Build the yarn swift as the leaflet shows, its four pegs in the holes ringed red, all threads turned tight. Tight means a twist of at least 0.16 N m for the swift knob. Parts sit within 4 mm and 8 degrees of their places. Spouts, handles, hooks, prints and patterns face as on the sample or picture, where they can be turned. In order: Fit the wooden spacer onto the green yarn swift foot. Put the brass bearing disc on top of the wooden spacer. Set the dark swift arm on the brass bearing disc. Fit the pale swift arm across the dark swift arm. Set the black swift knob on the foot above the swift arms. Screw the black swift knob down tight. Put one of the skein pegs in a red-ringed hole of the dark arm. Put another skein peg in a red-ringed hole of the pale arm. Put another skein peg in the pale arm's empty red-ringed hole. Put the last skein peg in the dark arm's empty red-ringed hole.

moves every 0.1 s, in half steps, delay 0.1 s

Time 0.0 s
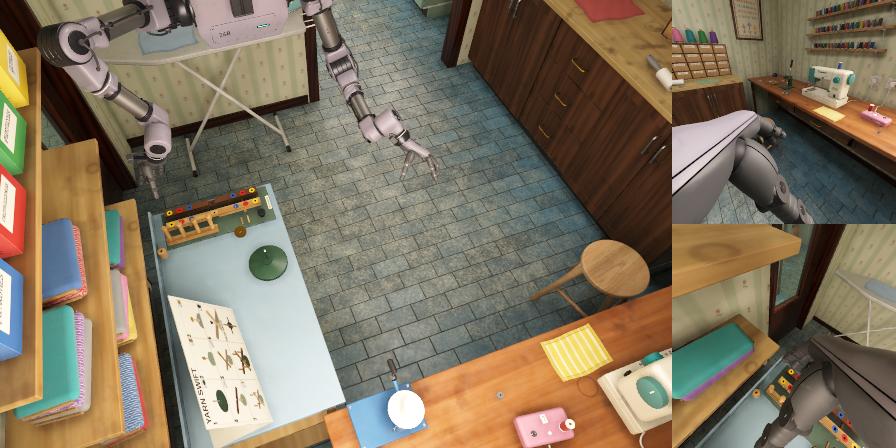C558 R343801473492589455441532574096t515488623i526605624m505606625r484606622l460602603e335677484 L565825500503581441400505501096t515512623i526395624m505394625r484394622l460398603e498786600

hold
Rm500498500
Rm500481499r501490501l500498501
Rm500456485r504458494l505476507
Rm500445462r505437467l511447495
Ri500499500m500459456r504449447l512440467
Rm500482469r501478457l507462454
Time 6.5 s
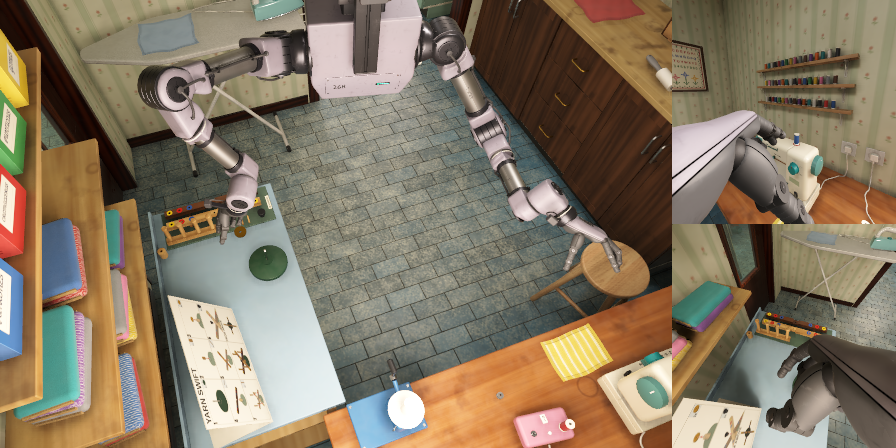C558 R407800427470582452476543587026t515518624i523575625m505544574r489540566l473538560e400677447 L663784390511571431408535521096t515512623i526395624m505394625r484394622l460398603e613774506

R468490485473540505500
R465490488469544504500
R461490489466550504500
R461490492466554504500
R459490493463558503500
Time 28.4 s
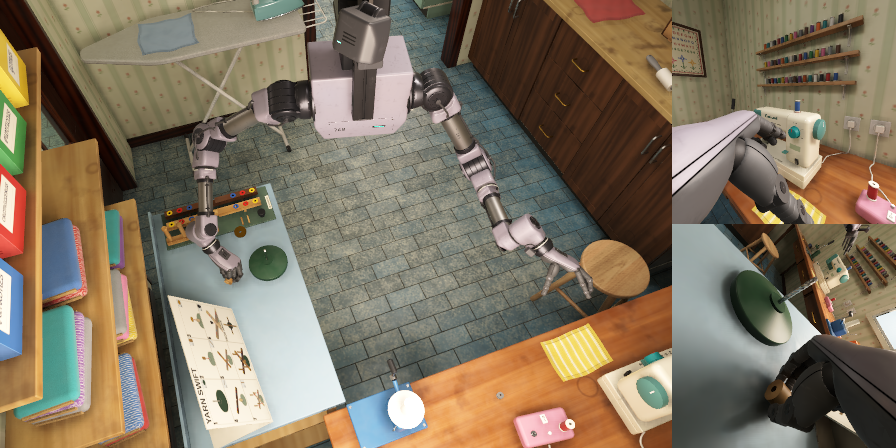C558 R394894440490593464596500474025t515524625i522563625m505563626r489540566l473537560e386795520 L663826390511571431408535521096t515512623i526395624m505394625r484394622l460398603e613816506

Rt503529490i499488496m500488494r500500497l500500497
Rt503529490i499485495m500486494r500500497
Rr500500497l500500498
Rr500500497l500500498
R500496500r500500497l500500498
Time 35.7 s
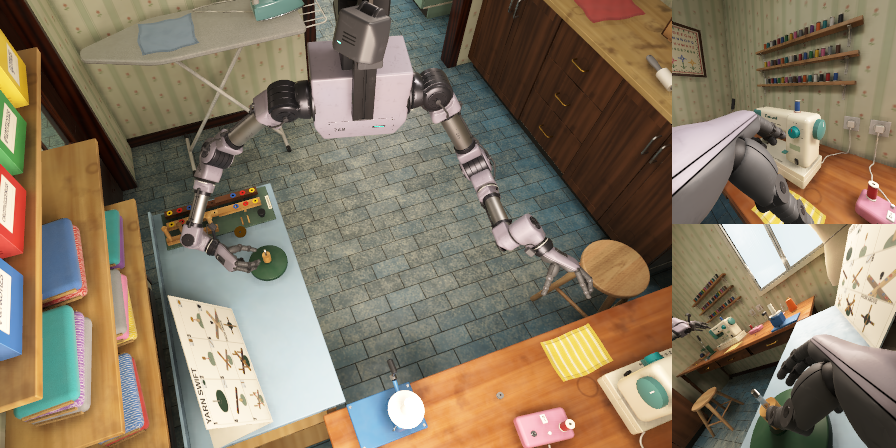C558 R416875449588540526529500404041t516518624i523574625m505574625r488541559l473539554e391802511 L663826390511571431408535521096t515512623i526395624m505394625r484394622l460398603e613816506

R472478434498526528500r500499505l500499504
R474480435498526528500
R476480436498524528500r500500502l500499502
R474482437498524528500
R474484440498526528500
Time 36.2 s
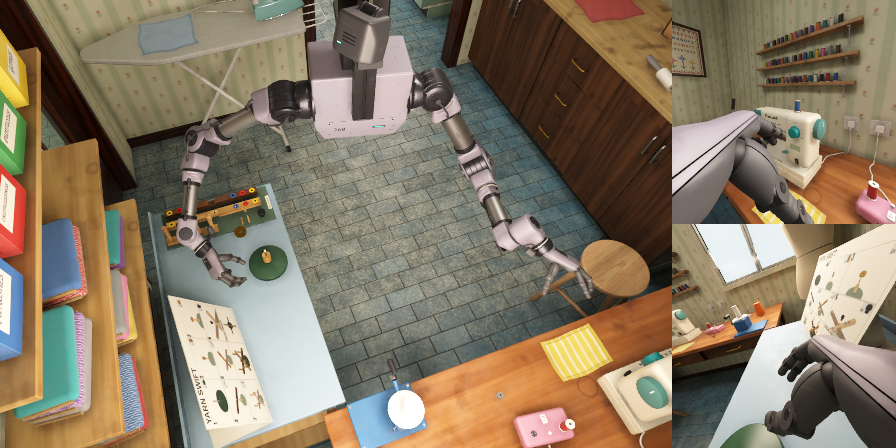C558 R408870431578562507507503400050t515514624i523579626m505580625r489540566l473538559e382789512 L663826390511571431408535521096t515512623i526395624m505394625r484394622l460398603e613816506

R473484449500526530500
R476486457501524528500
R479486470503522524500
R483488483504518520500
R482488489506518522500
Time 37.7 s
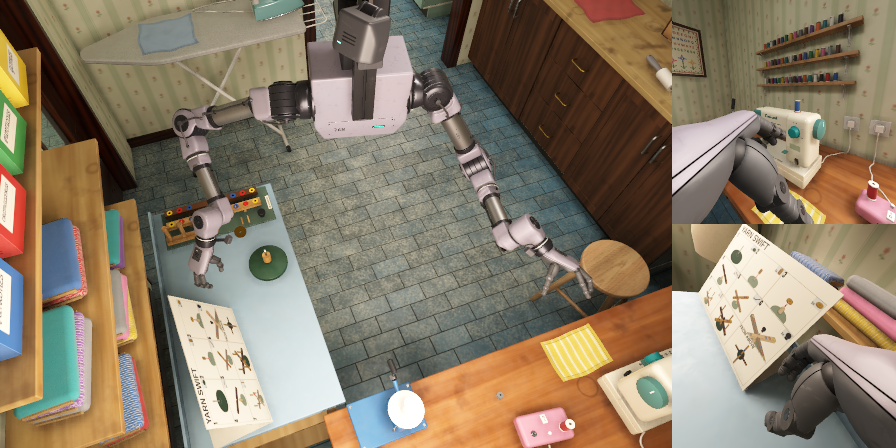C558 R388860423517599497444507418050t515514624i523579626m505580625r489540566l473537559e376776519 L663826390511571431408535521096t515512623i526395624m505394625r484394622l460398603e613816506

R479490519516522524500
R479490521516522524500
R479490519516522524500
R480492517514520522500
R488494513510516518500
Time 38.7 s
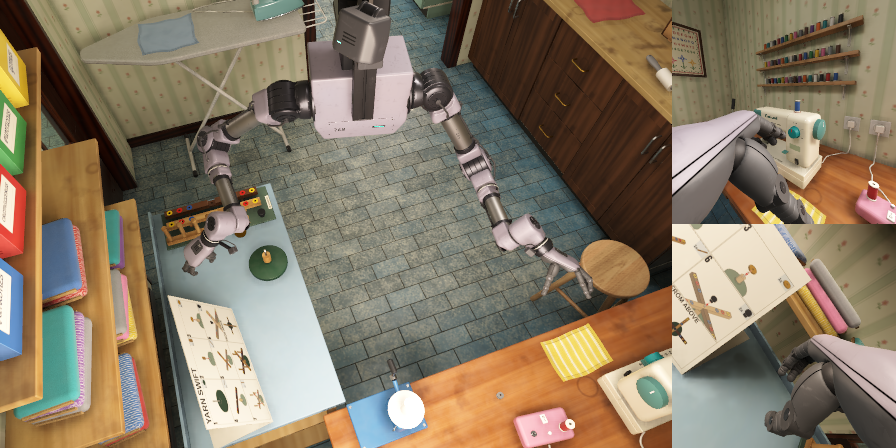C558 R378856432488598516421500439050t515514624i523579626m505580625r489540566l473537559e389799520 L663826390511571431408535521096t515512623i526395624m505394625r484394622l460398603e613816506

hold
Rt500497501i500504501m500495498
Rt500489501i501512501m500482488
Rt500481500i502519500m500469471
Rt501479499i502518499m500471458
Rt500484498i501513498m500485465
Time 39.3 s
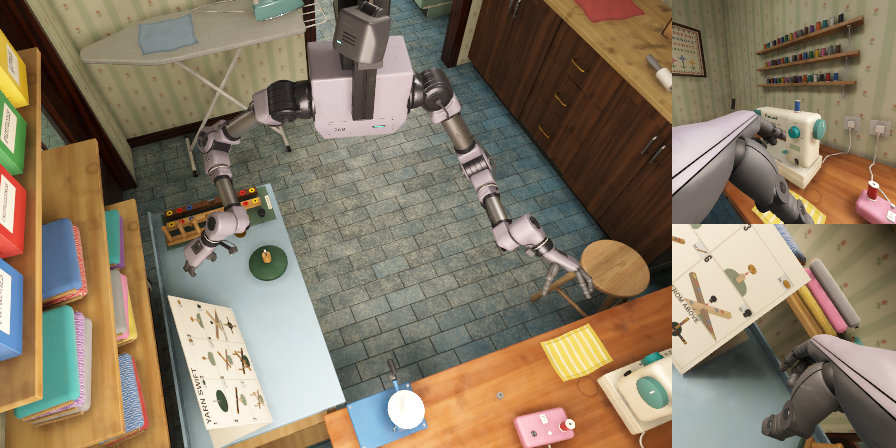C558 R378856432488598516421500439057t515504625i524591627m505560612r489540566l473537559e390799520 L663826390511571431408535521096t515512623i526395624m505394625r484394622l460398603e613816506

Ri501507498m500495479
Ri500503499m500499492
hold
hold
Rm500500499 B497506495
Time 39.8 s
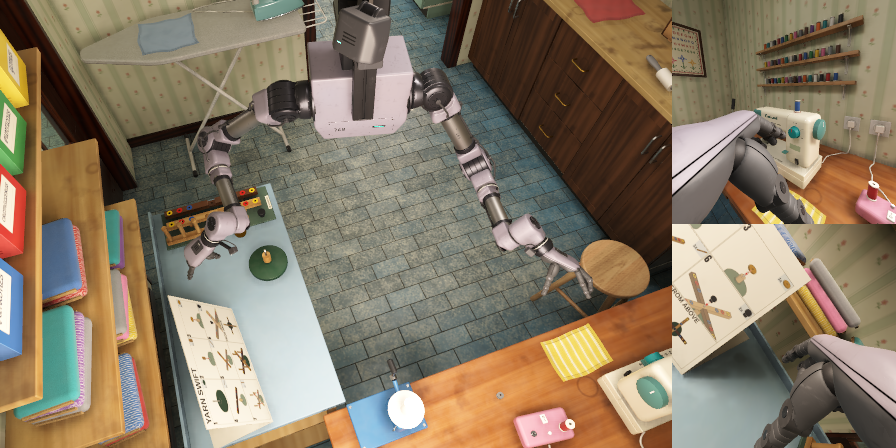C558 R378856432488598516421500439071t515488623i526605624m505544575r489540566l473537559e390799520 L663826390511571431408535521096t515512623i526395624m505394625r484394622l460398603e613816506

B491516487
B484527478
B479537472
B476545465
B473551459
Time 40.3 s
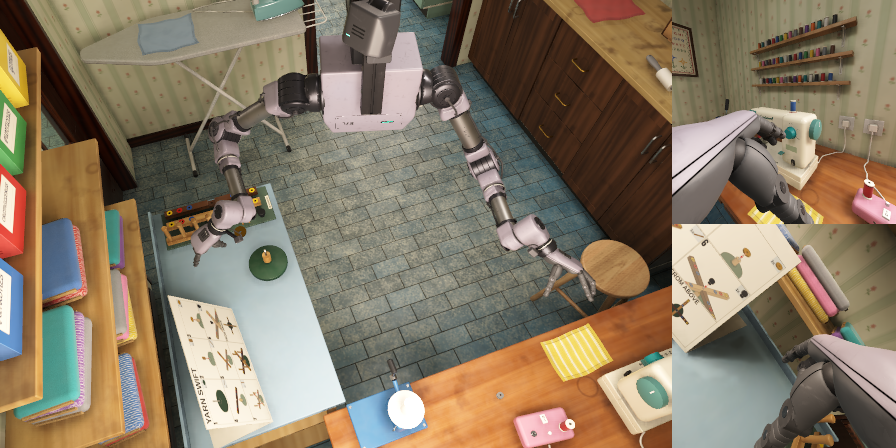C558 R383856446489598517417500444071t515488623i526605624m505544574r489540566l473537559e399799534 L665826388507571430410535526096t515512623i526395624m505394625r484394622l460398603e622816506

B471554458
B470555457
B471554457
B473550460
B477543466
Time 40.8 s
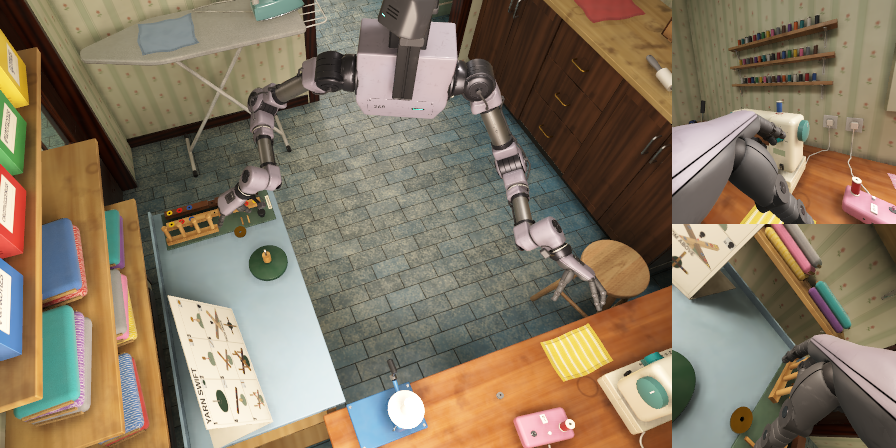C558 R401856485492598519409500458071t515488623i526605624m505544574r489540566l473537559e431799569 L669826382496571430415535540096t515512623i526395624m505394625r484394622l460398603e646816506

B481535472
B486525479
B492514489
hold
hold
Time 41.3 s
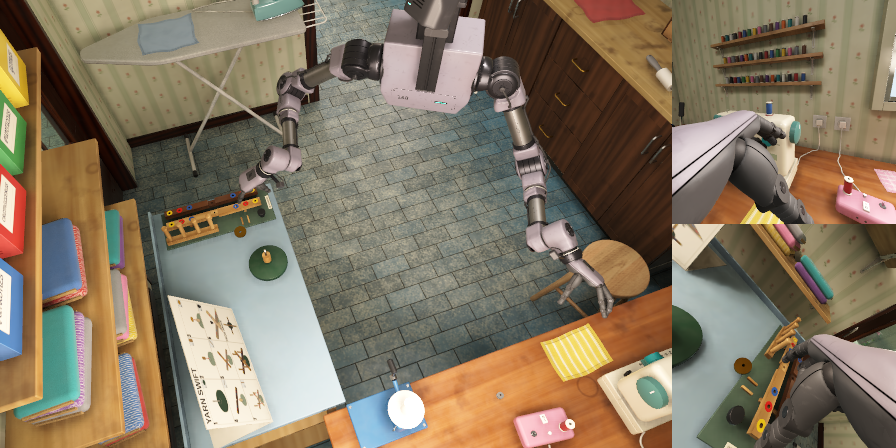C558 R415856507493598519406500467071t515488623i526605624m505544574r489540566l473537559e452799587 L672826378489571431419535548096t515512623i526395624m505394625r484394622l460398603e660816504

hold
hold
hold
hold
hold
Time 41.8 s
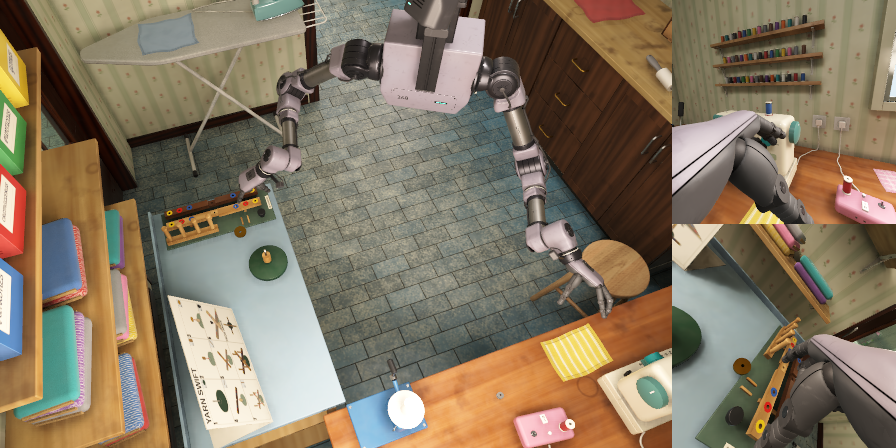C558 R414856506493598519406500467071t515488623i526605624m505544574r489540566l473537559e452799587 L672826378489571431419535548096t515512623i526395624m505394625r484394622l460398603e660816504

R492514493t500502501i499493501
R480530486t500506501i499490501
R469552474t500509501i499488501
R458568466t500511501i499490498
R452582460t500511501i499490493
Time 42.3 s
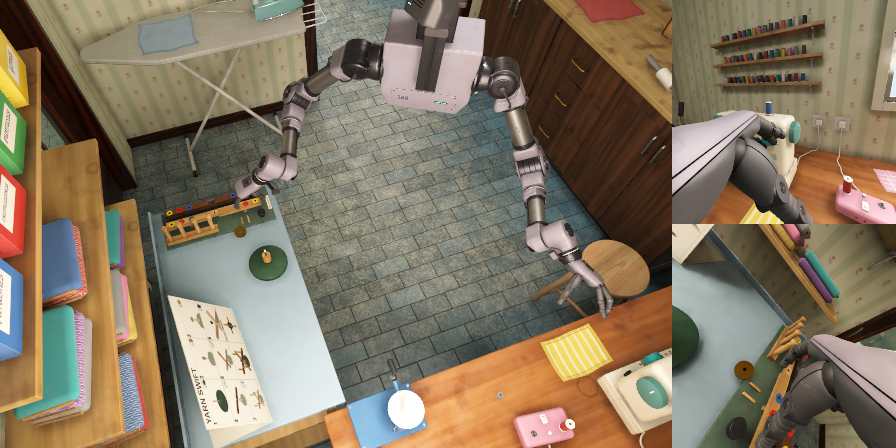C558 R409864502494598520406501467059t515494624i525593626m505544574r489540566l473537559e457806582 L672826378489571431419535548096t515512623i526395624m505394625r484394622l460398603e660816504

R450586459t500507499i499491490
R453584461499502502500t500504496i500496493
R458580466t500506492i500496493
R473566479
R489546491t500504493
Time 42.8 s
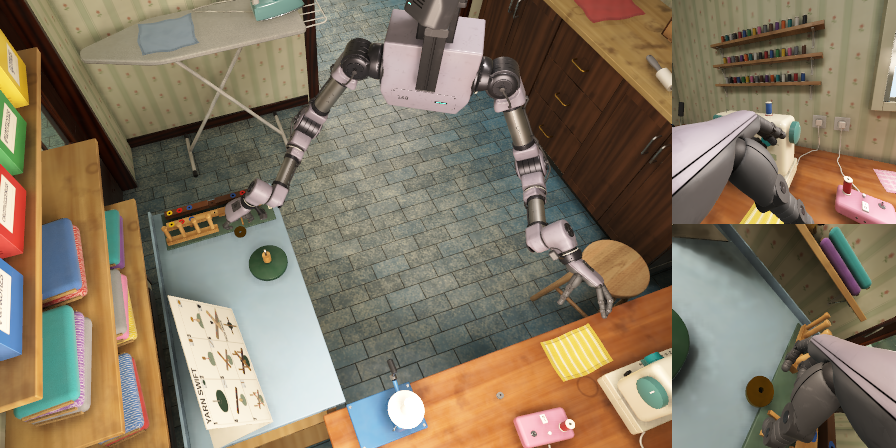C558 R397886492494598520405501468039t515508620i524580614m505544574r489540566l473537559e467818559 L672826378489571431419535548096t515512623i526395624m505394625r484394622l460398603e660816504

R497524501t500504493
Rt500502499i500498500
Rt500504501i500495499m500500498r500500499l500501499
R500500500t500501498i500499500m500499500r500499500l500501500
Rt500501496i500502500r500500501
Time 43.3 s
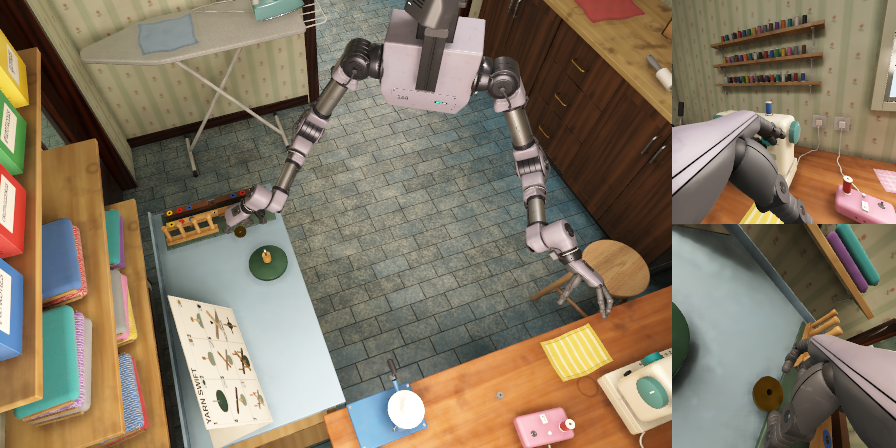C558 R396891492494598519405500468032t515513615i524576612m505544573r489540566l473538559e469819554 L672826378489571431419535548096t515512623i526395624m505394625r484394622l460398603e660816504

Rm500500501r500500501l500500501
hold
hold
R498514499502500501500
R498528499
R499534497
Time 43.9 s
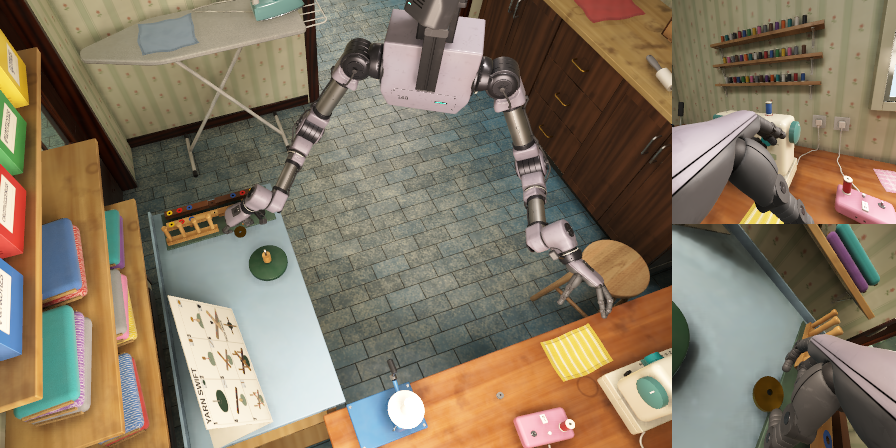C558 R396892492493598520405500468033t516513611i524579612m505544574r489540566l473538560e469820553 L672826378489571431419535548096t515512623i526395624m505394625r484394622l460398603e660816504

R499530497
R501518498501500498500
hold
R499500502
hold
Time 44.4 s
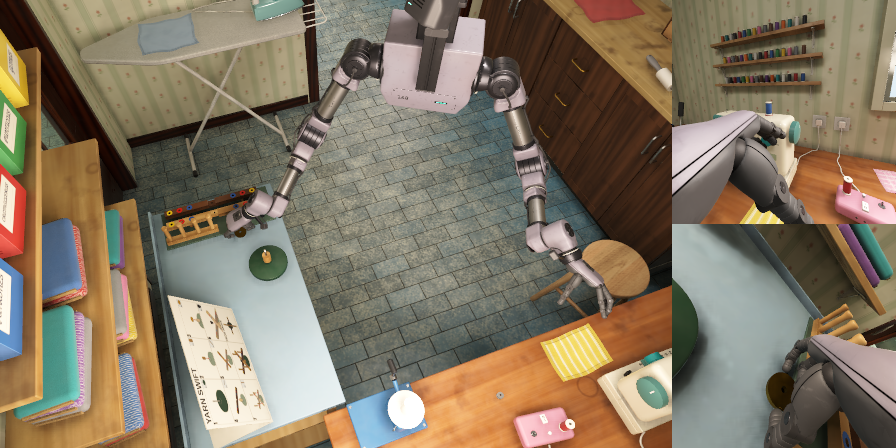C558 R396898491494598521405501468033t516513611i524579612m505544574r489540566l473538560e471820548 L672826378489571431419535548096t515512623i526395624m505394625r484394622l460398603e660816504

hold
hold
R498500499
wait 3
Rt500503497i500496498
Rt500505497i500495497
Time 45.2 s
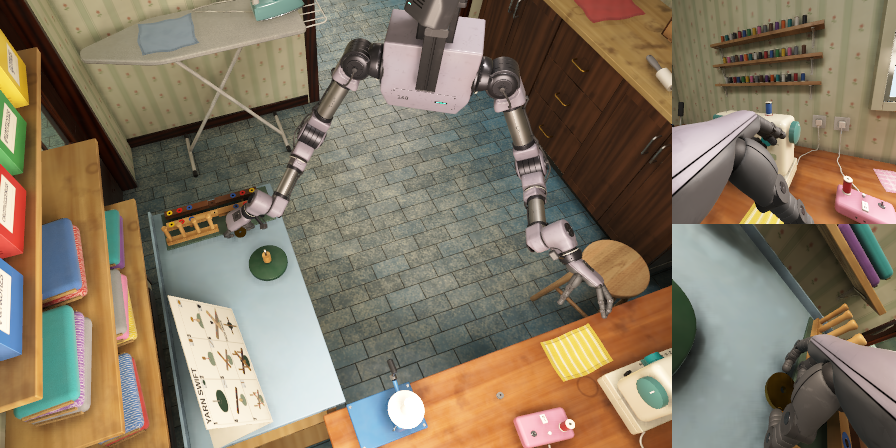C558 R396898491494598521405501468033t516513611i524579612m505544574r489540566l473538560e471820548 L672826378489571431419535548096t515512623i526395624m505394625r484394622l460398603e660816504

Ri500495498
Rt500504499i500497499
Rt500506500i500495500
hold
Rt500502500i500498500r500500499
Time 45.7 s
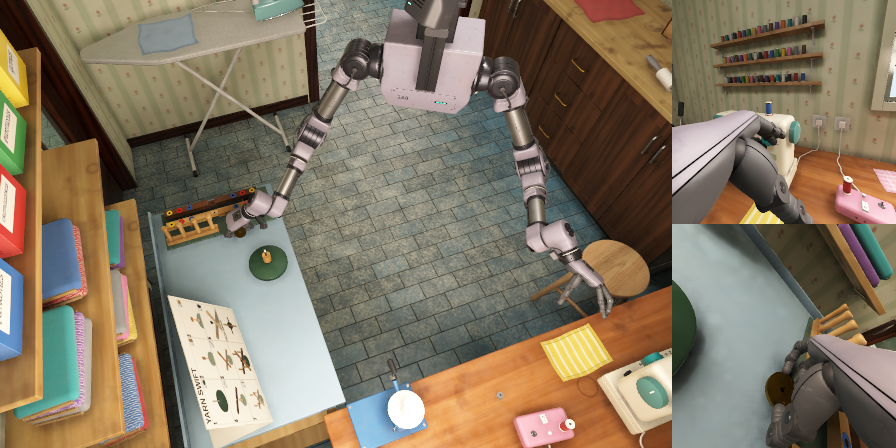C558 R396898491494598521405501468025t515519608i523573609m505544574r489540566l473538560e471820548 L672826378489571431419535548096t515512623i526395624m505394625r484394622l460398603e660816504

Rt501504499i500497499m500500498r500500498l500500498
Rt501505498i500496498m500500497r500500497
Rt501505499i500495498m500500497r500500497l500500497
Rm500500497
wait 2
R500492500
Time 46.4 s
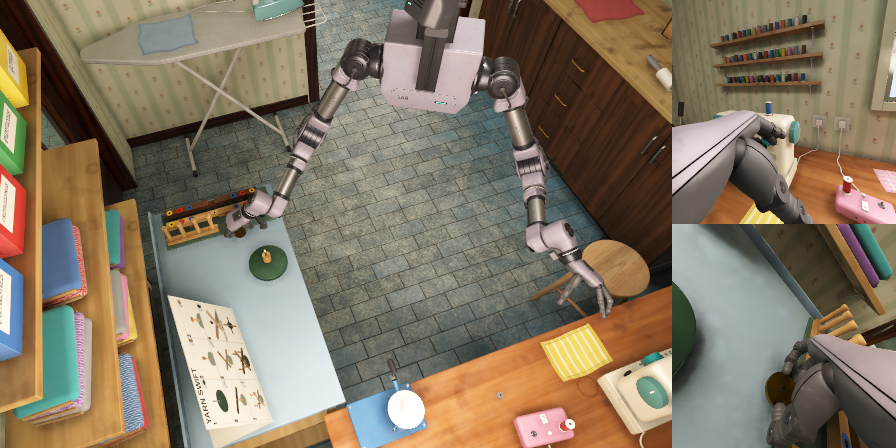C558 R396898491494598521405501468024t515520608i523573609m505544570r489540563l473538557e471820548 L672826378489571431419535548096t515512623i526395624m505394625r484394622l460398603e660816504

R500480500r500501499l500500499
R502464497
R509450489497504501500t501506499i500494499m500500499r500501498l500501499
R521436473496512500500t501507498m500500498l500501499
R536432459494518499500t501508498i500493498r500500498l500501499
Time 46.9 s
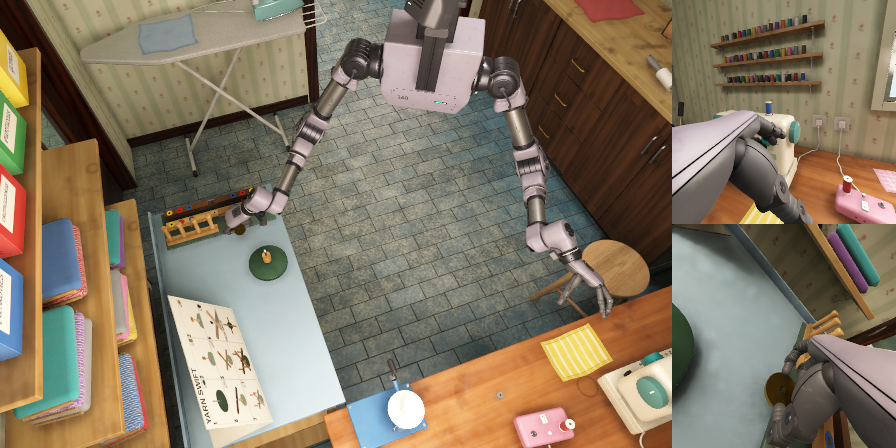C558 R397889490494598520405500470023t515520609i523572610m505544569r488541561l473538555e469820552 L672826378489571431419535548096t515512623i526395624m505394625r484394622l460398603e660816504

R547434444489522498500
R552446440489526498500t501509498i499491497m500500498r500500498l500500498
R556454436489528498500t501510497i499490496
R559460432489528498500
R559464432488530500500t501512497i499489496m500501498r500501499l500501499
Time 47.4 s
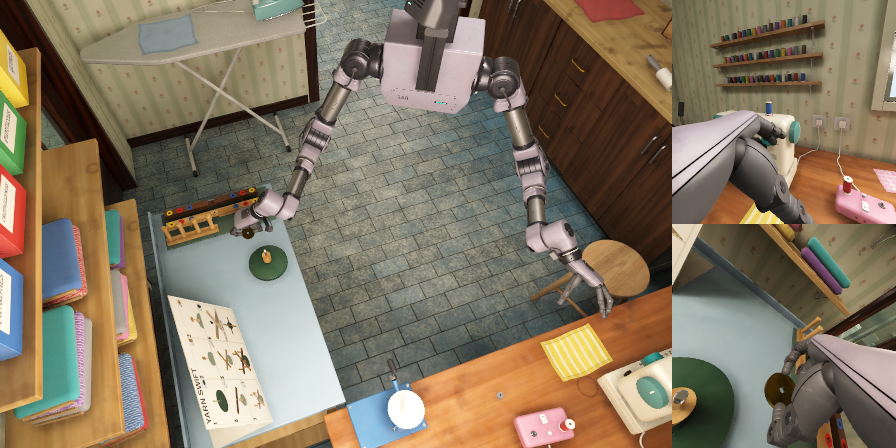C558 R411874474498599511400499493023t515520609i523572610m505544566r488541559l473539553e475822545 L672826378489571431419535548096t515512623i526395624m505394625r484394622l460398603e660816504

R559468432488530500500
R556476436489528498500t502513496i499488495m500501498r500501498l500501499
R549486445491524499500
R529506466495514501500
R513522487
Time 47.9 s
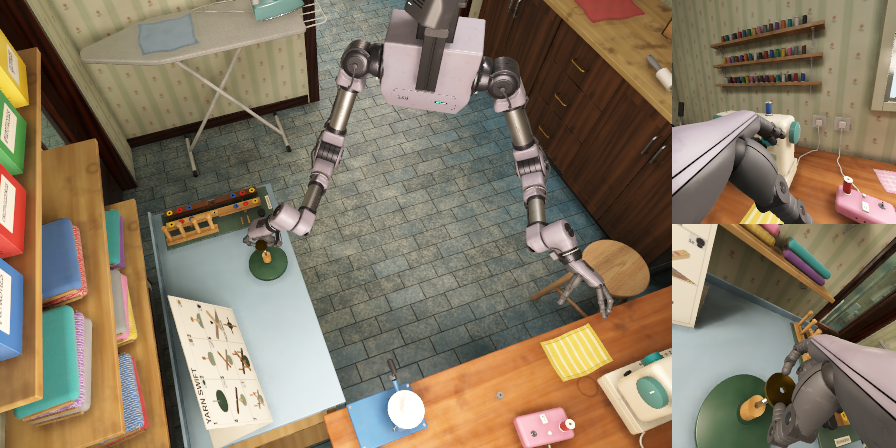C558 R426867457500600501402500518024t515520609i523572610m505545564r488542557l472540552e486822527 L672826378489571431419535548096t515512623i526395624m505394625r484394622l460398603e660816504

R503518499
R500506500498500499500
hold
hold
hold
R500500500498500499500
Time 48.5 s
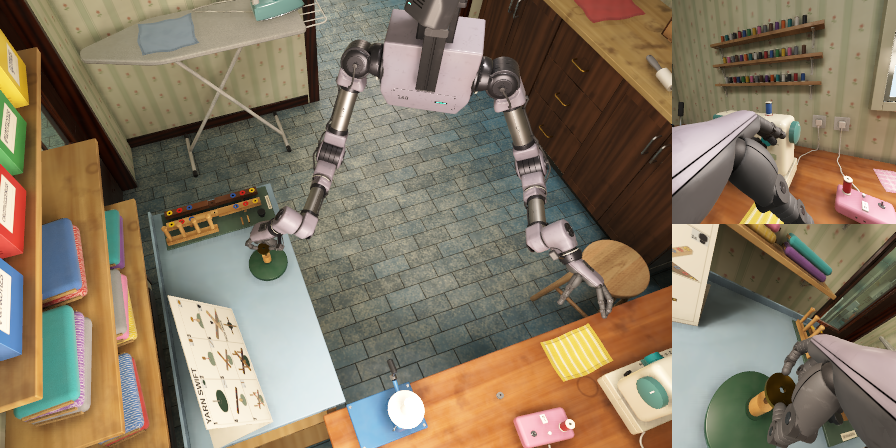C558 R427871456500600500402500519024t515520609i523572610m505545564r488542556l472540552e488822525 L672826378489571431419535548096t515512623i526395624m505394625r484394622l460398603e660816504

R502500501493502500500
R502500501490502501500
R502504501490500501500
R502506501
R500508500497500501500
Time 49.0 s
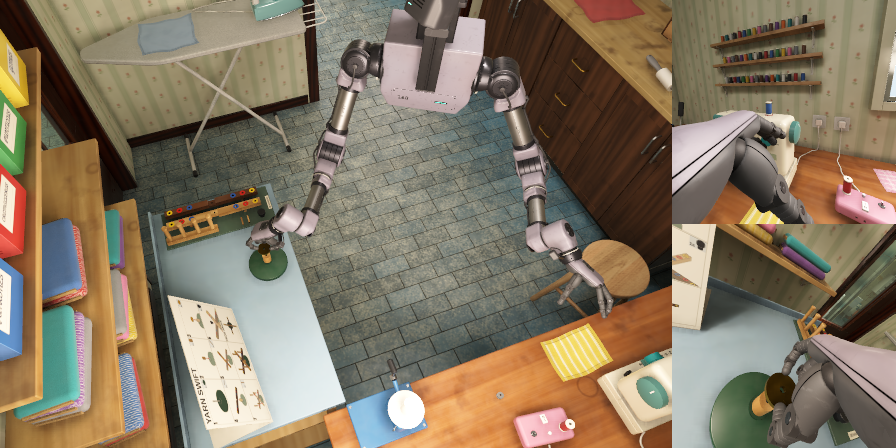C558 R427871456500600494402501520024t515520609i523572610m505545564r488542556l472540552e488823528 L672826378489571431419535548096t515512623i526395624m505394625r484394622l460398603e660816504

R500508500
R500510500
R500510500
R500510500
R500510500
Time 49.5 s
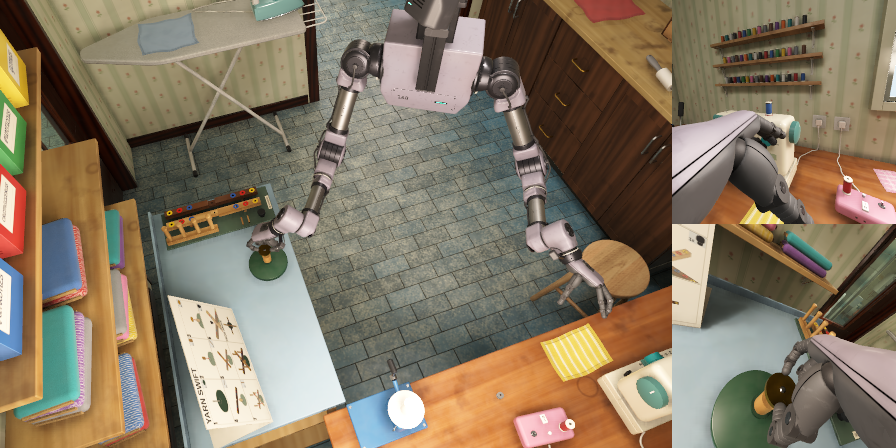C558 R427874456499600493402501520024t515520609i523572610m505545564r488542556l472540552e489823528 L672826378489571431419535548096t515512623i526395624m505394625r484394622l460398603e660816504

R500510500
R500510500
R500510500
R500510500
R500510500
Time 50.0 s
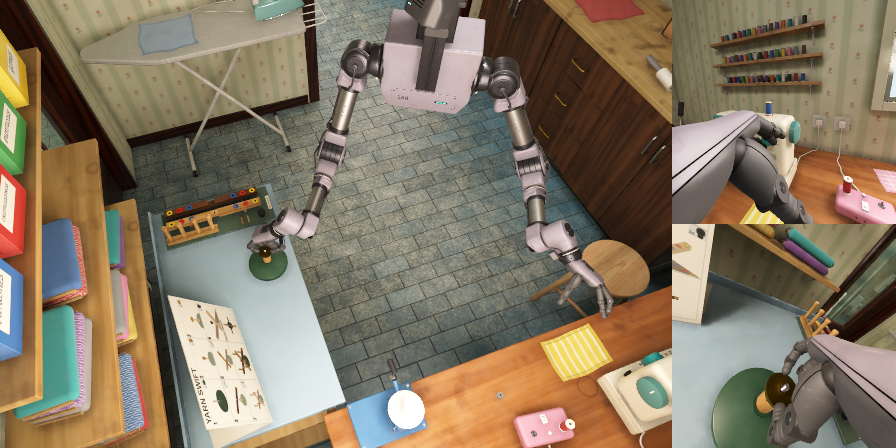C558 R427877456499600493402501520024t515520609i523572610m505545564r488542556l472540552e489823528 L672826378489571431419535548096t515512623i526395624m505394625r484394622l460398603e660816504

R500510500
R500510500
R500508500
R500510500
R500510500
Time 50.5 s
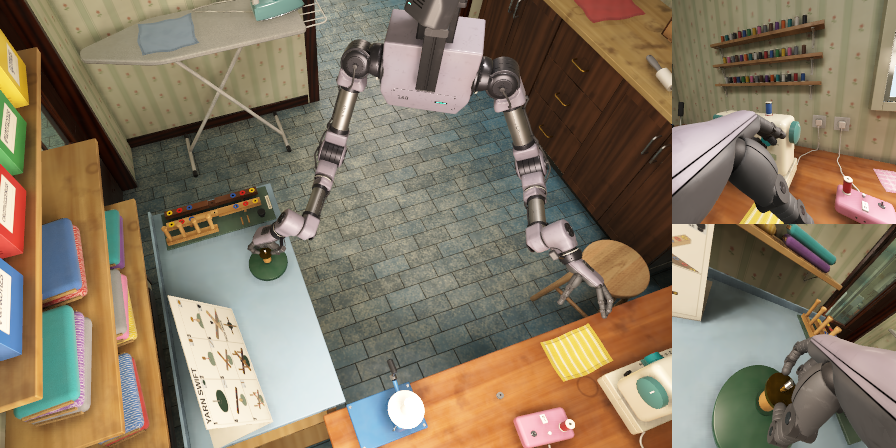C558 R427880456499600493402501520024t515520609i523572610m505545564r488542556l472540552e489823528 L672826378489571431419535548096t515512623i526395624m505394625r484394622l460398603e660816504

R500510500
Rt503513496i499487494m500500499r500501499l500500499
R500502500
hold
hold
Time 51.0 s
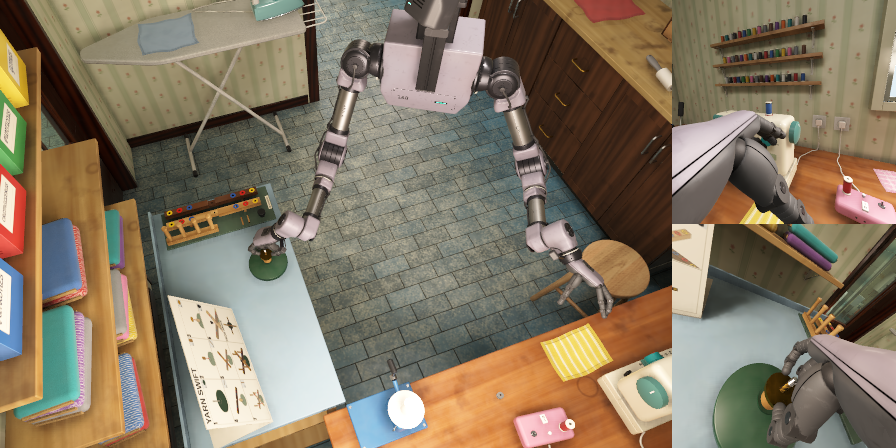C558 R427881456499600493402501520024t515520609i523572610m505545563r488543555l472540551e490823527 L672826378489571431419535548096t515512623i526395624m505394625r484394622l460398603e660816504

Rt501507499i499493498
R500500500500502500500t499500500i500499500
Rt500499500i500501500
R500498500
R500486500t500498500i500502500
R500472500t500496500i500504500m500499504r500498503l500499503
R498458499t500493503i500507503m500498507r500497506l500499504
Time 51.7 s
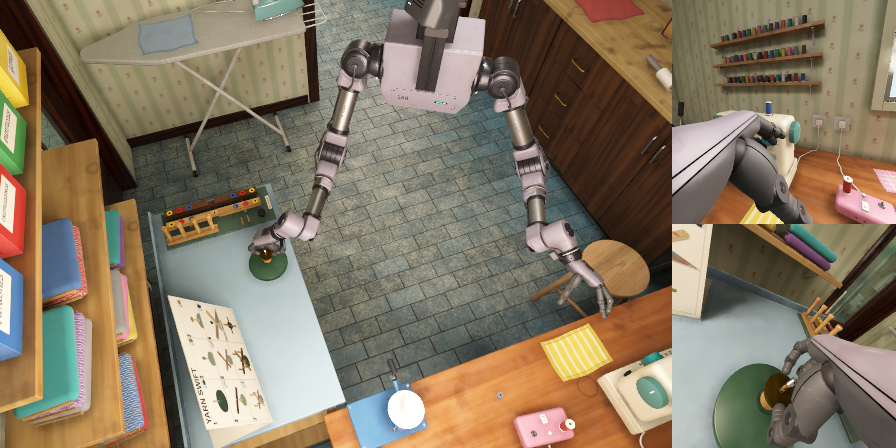C558 R427880456499600493402501520025t515519609i523573610m505545563r488543555l472540551e490823527 L672826378489571431419535548096t515512623i526395624m505394625r484394622l460398603e660816504

R500450500t500492507i500507506m500498507r500498507l500499504
R500452500i500506506m500500506r500499506l500499505
R500464500i500504504m500501504r500500505
R500480500m500501503l500499503
Rt500499501m500500502r500500502
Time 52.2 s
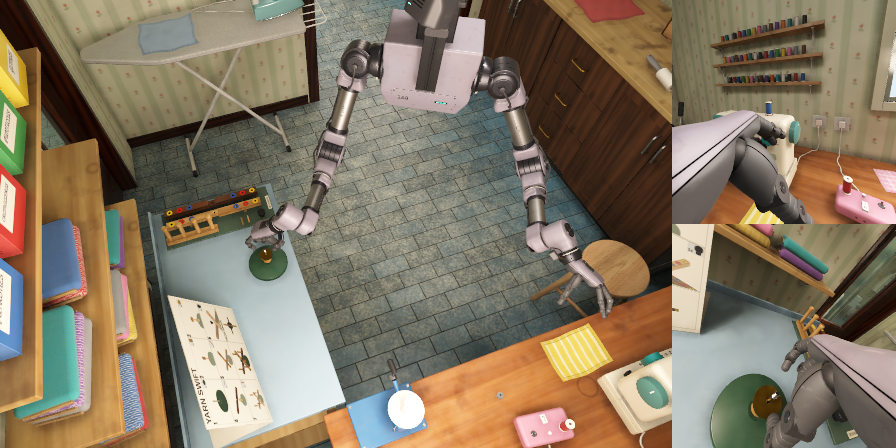C558 R427868456499600493402501521038t515510616i524583617m505543572r489540564l473538558e488823528 L672826378489571431419535548096t515512623i526395624m505394625r484394622l460398603e660816504

hold
Rl500500501
hold
Rt501498501i500503503m500500504
Rt500492506i501510507m500502521
Rt500485507i501513508m500522542
Rt500483505i501514504m500555545
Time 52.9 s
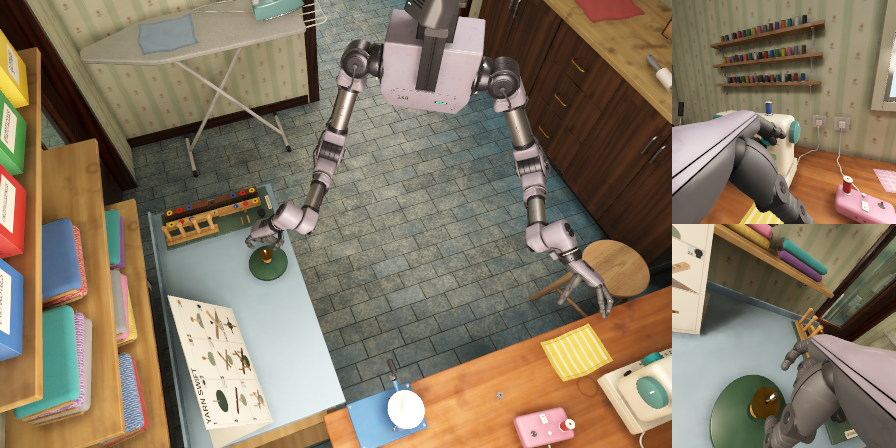C558 R427868456499600493402501520044t515506619i524589621m505543581r489540566l473538560e488823528 L672826378489571431419535548096t515512623i526395624m505394625r484394622l460398603e660816504

Rt500487501m500553528
Ri500505499m500540508
Ri500504499m500518500
hold
hold
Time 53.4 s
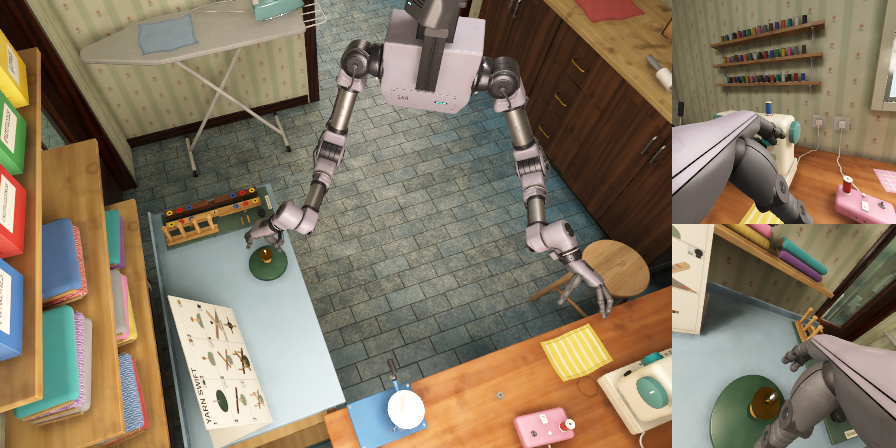C558 R427868456499600493402501520096t515488623i526604625m505603626r489540566l473538560e488823528 L672826378489571431419535548096t515512623i526395624m505394625r484394622l460398603e660816504

hold
R492500514499504502500t500506502i500498501m500499500
R483500529496512502500t500509501i499495501m500495499
R468500551492520505500t500512501i499492501m500492500
R459500566491526507500t500511500i499490500m500490500
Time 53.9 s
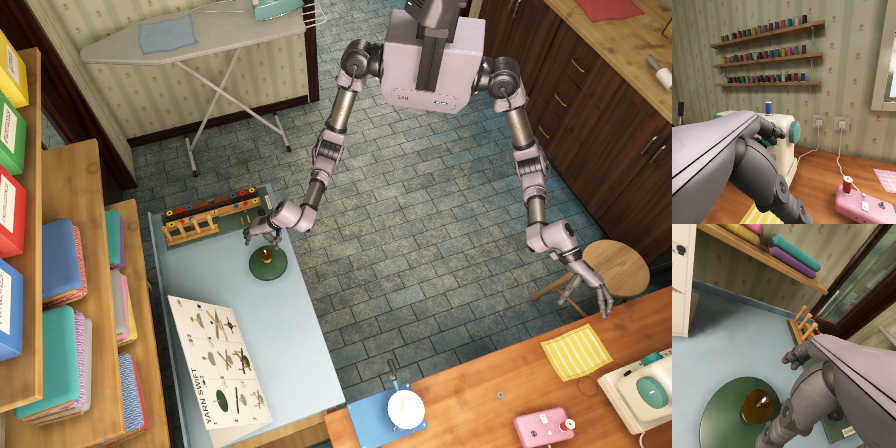C558 R424868460497600491404500526092t515495625i526602625m505603625r489540566l473538560e487824531 L672826378489571431419535548096t515512623i526395624m505394625r484394622l460398603e660816504

R451500578490530508500t500510500i499490500m500489500
R449500582489534507500t500510500i499490500m500489500
R448500583489534507500t500511500i499490500m500489500
R448500583490534508500t500511500i499490500m500489500
R449500582491534507500t500511500i499489500m500489500
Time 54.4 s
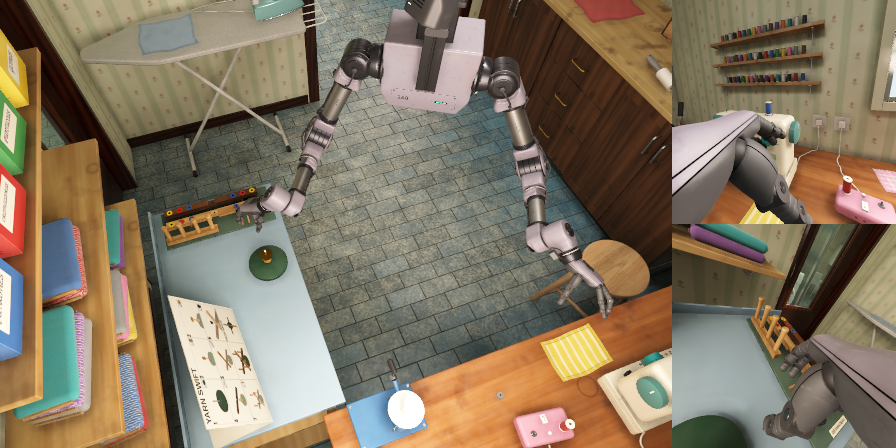C558 R411868482486598483416497554059t515512625i524585625m505586625r489540566l473538560e477823548 L672826378489571431419534548096t515512623i526395624m505394625r484394622l460398603e660816504

R448500583489534507500i499489500m500489500
R448502583489534507500t500501500i500499500m500499500
R448506583490534508500t501508498i500496499m500496499r500500498l500500498
R448512581490534508500t500501500i500497500m500498500r500499500l500499500
R450518580492532509500t500502500i500497500m500498500l500499500
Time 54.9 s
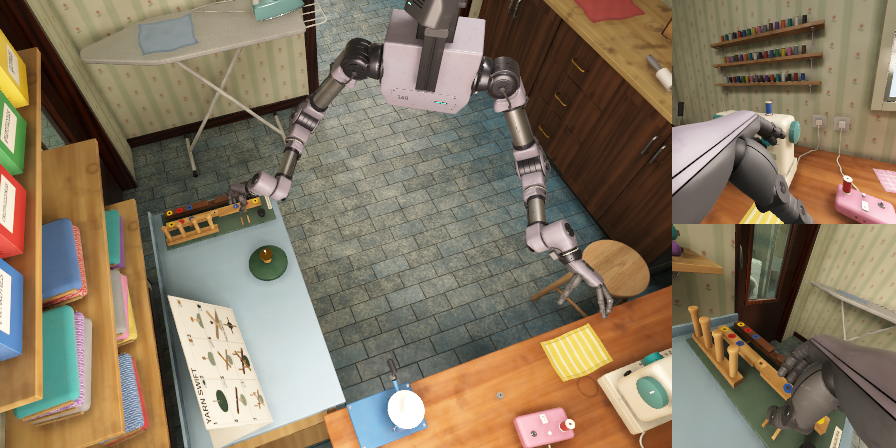C558 R396868504473594480437499578038t515523624i523575625m505576625r489540565l473538559e465816564 L672826378489571431419534548096t515512623i526395624m505394625r484394622l460398603e660816504

R449528582492532509500t500508498i500494499m500495499r500500499l500500499
R451536578494532510500t500499500i500499500m500498500r500501500l500501500
R456544571495530509500
R463550559495526509500r500500501
R479546536499516506500
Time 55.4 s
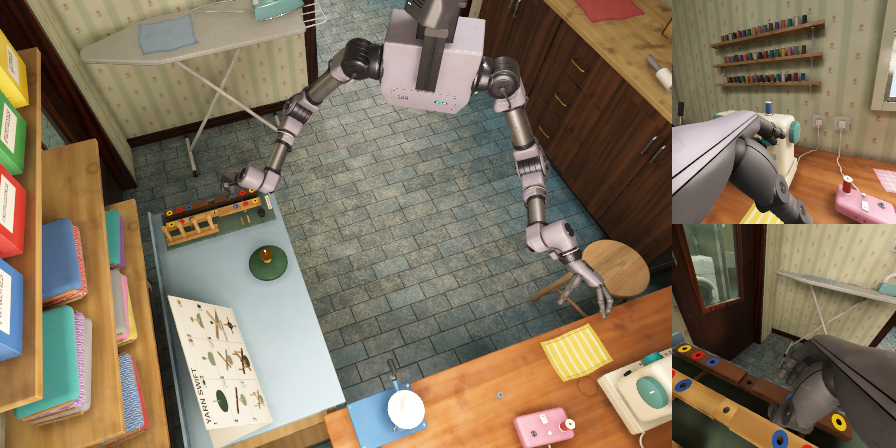C558 R382878525460590484463500593034t515523624i523572625m505572625r489540566l473538559e459811571 L672826378489571431419535548096t515512623i526395624m505394625r484394622l460398603e660816504

R494538515501506503500
R501522503
hold
hold
R492506498
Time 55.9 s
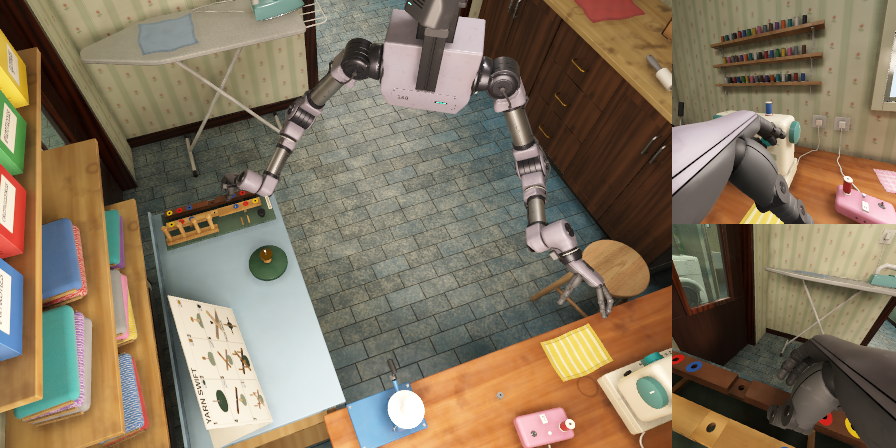C558 R380885529457589486468500595036t515521624i523572625m505572625r489540566l473538559e461814567 L672826378489571431419535548096t515512623i526395624m505394625r484394622l460398603e660816504

R487516495
R482522492
R479526492
R481524493
R487518495
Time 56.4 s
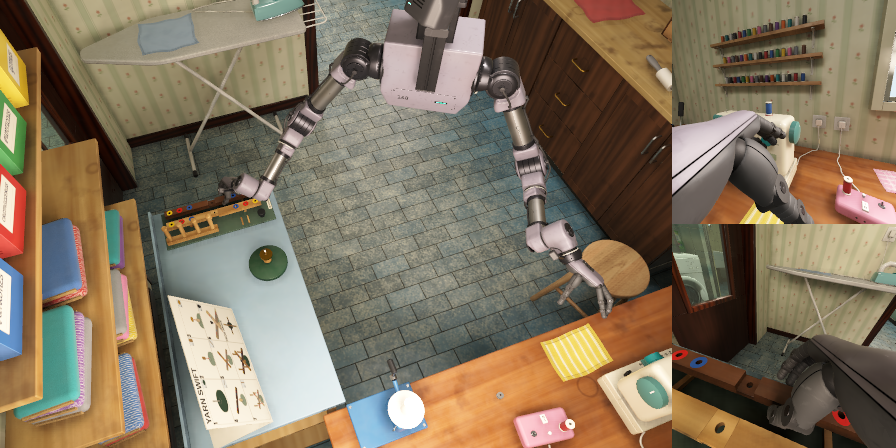C558 R376890527457589486468500595036t515521624i523572625m505572625r489540566l473538559e462815560 L672826378489571431419535548096t515512623i526395624m505394625r484394622l460398603e660816504

hold
R498502499
hold
R500500500
Rt500502500i500499500m500499500
Rt500505500i500495500m500495500
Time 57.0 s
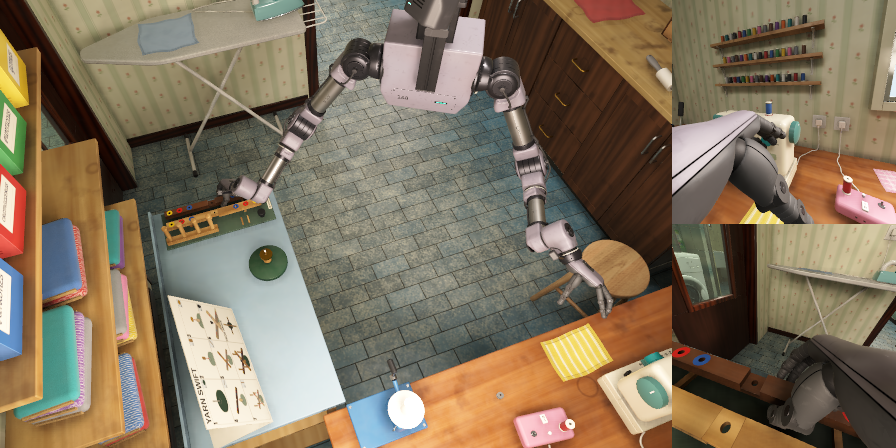C558 R375891527457589486468500595036t515521624i523572625m505572625r489540566l473538559e462815555 L672826378489571431419535548096t515512623i526395624m505394625r484394622l460398603e660816504

hold
Rt500504500i500495500m500495500
Rt500504500i500495500m500495500
Rt500499500i500495500m500495500
Rt500506499i500498499m500498499
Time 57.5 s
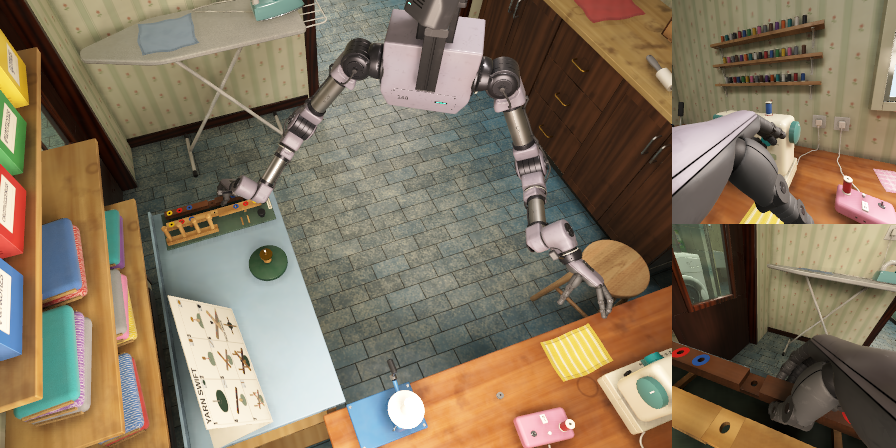C558 R375891527457589486468500595026t515526624i522567625m505567625r489540566l473538559e462815555 L672826378489571431419535548096t515512623i526395624m505394625r484394622l460398603e660816504

Rt501518495i500493498m500494497r500500498l500500498
Rt503530489i499489496m500490495r500500497
Rt503530488i499486495m500487494l500500497
R500498500t504530489i499484495m500485494r500500497
R500486500r500500497l500500498
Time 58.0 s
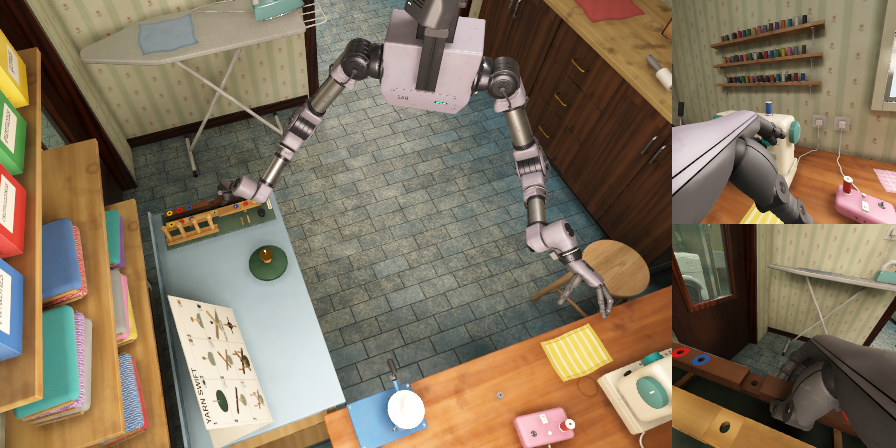C558 R375891527457589486468500595022t515529624i522566625m505566625r489540563l473538557e462815555 L672826378489571431419535548096t515512623i526395624m505394625r484394622l460398603e660816504

R500472500t504529489l500500498
R499462502r500500497l500500498
R497452501
R498440499r500501497l500501498
R499426497
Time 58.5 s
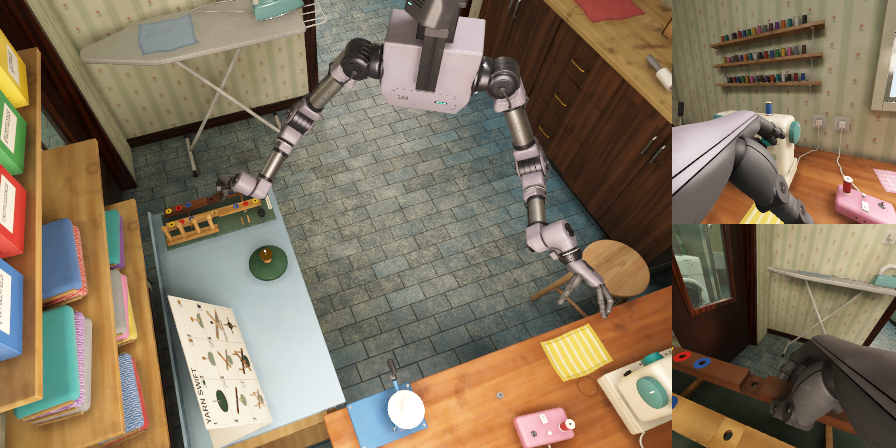C558 R375884527457589486468500595022t515528624i522565625m505565625r489540559l473538554e460813562 L672826378489571431419535548096t515512623i526395624m505394625r484394622l460398603e660816504

R507416488
R516412472r500501499l500501498
R532432449
R545454427499500502500
R554472416r500501499l500501500
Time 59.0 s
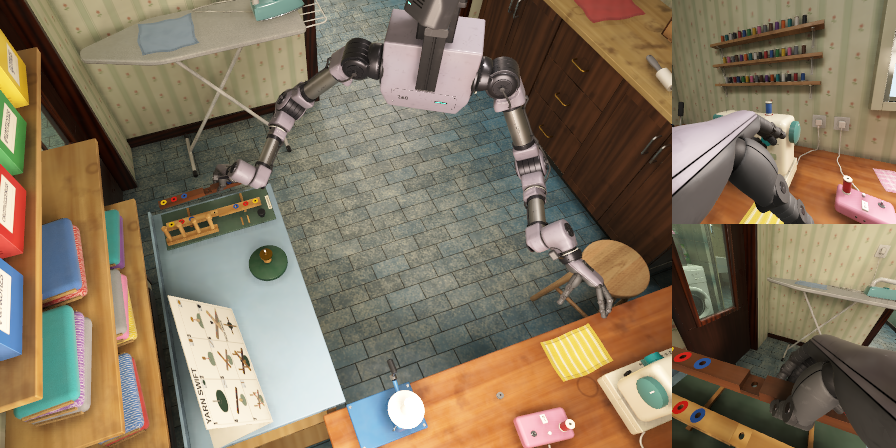C558 R379863521457589486468500595022t515528624i522565625m505565625r488542557l472540551e453806570 L672826378489571431419534548096t515512623i526395624m505394625r484394622l460398603e660816504

R557480411499500502500
R557488415499500502500
R560492415498500503500
R565500418
R568510424
